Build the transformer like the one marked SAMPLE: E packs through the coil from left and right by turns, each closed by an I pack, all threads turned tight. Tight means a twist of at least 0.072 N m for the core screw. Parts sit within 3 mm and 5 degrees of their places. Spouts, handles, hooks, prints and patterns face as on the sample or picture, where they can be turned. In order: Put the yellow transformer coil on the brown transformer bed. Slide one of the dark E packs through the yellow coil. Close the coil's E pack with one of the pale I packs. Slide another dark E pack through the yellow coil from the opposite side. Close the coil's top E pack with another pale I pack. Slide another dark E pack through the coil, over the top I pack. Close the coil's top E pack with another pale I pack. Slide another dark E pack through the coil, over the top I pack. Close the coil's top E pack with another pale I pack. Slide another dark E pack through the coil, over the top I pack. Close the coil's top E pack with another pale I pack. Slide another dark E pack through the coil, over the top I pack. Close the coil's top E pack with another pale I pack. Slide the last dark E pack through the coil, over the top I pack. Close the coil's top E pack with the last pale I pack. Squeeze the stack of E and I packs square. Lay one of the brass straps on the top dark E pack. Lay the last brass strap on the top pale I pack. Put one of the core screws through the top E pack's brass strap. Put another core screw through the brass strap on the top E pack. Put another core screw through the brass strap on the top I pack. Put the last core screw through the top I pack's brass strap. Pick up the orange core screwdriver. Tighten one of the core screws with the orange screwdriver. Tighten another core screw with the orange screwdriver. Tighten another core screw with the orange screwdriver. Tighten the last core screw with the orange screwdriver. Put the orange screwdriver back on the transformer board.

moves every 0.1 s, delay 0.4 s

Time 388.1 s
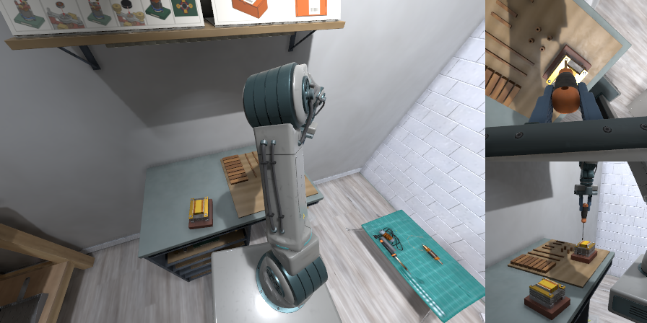C547 R559622382499600500595501469031e519532312

R500500499501443500500
R500500500500443500500e508499497
R500500500499443499500
R501500500500443499500
R501500499500447500500
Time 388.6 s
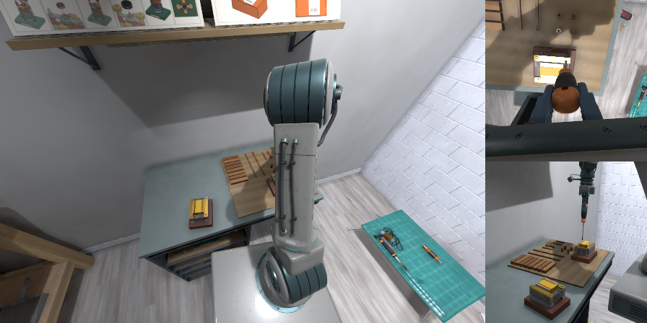C547 R559622382498600500584501555031e525530310

R502502499500465500500
R501504500499489499500
R501505499499520498500
R501503499499543499500
R501503499499555499500e487503506
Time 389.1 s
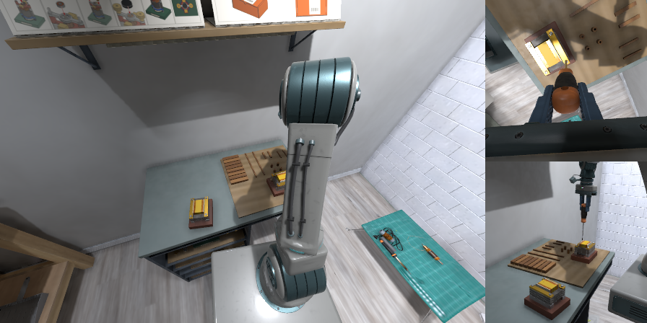C547 R559622382498600500502500600031e530529308

R501503499498558499500
R500503499497559499500
R500503499497559500500
R500503498498558500500
R499503498497558500500e483507509
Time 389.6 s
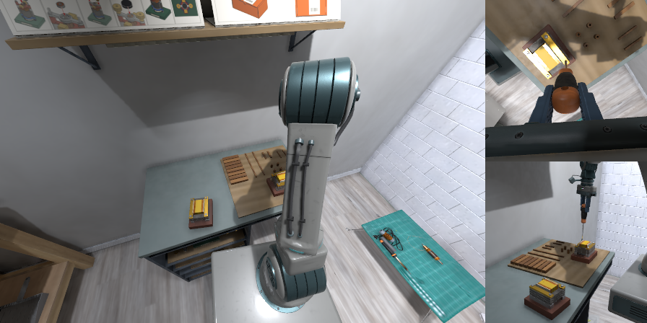C547 R559623382498600501535500594031e528529309

R498503498497558500500
R498503499498559501500
R498503498498559501500e481509510
R499503498498559501500
R498503499498558501500
